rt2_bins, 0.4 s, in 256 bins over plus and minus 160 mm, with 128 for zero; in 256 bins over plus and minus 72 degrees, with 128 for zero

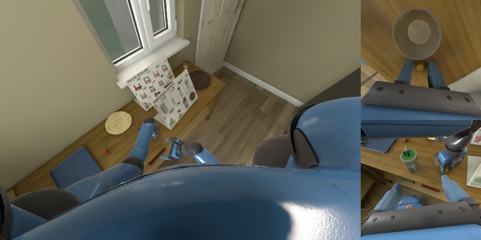R 305 35 208, 34 69 -64, 90 -44 0, 94. L 485 102 20, 0 0 -100, 98 -20 0, 36. Base. Camera 93 -14 956, 45 -10 -89, -22 -98 0

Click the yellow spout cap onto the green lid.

0 128 128 128 128 128 128 0 129 128 126 128 128 128 255 128 128 128
